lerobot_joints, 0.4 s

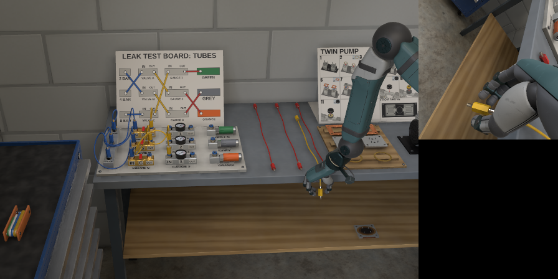R joints 47 50 126 -26 -38, 350 -322 759, -28 -25 -93, 94 -28 -20, 26, tips 15 26 124, 24 68 126, 6 67 125. Torso joints 661. Base. Camera 809 1040 1797, -5 -85 -52, -100 6 0
{"j1.pos": 46.8, "j2.pos": 50.5, "j3.pos": 125.5, "j4.pos": -26.1, "j5.pos": -37.9, "grip.pos": 28, "thumb_x.pos": 14.9, "thumb_y.pos": 26.1, "thumb_z.pos": 124.3, "index_x.pos": 24.2, "index_y.pos": 67.6, "index_z.pos": 125.8, "middle_x.pos": 6.4, "middle_y.pos": 67.5, "middle_z.pos": 125.5, "t1.pos": 660.6, "forward.pos": 0.0, "left.pos": 0.0, "turn_left.pos": 0.0}

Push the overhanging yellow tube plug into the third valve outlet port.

{"j1.pos": 46.8, "j2.pos": 50.5, "j3.pos": 125.5, "j4.pos": -26.1, "j5.pos": -37.9, "grip.pos": 16, "thumb_x.pos": 14.9, "thumb_y.pos": 31.1, "thumb_z.pos": 124.3, "index_x.pos": 24.2, "index_y.pos": 60.6, "index_z.pos": 125.8, "middle_x.pos": 6.4, "middle_y.pos": 62.5, "middle_z.pos": 125.5, "t1.pos": 660.6, "forward.pos": 0.1, "left.pos": 0.0, "turn_left.pos": 0.0}
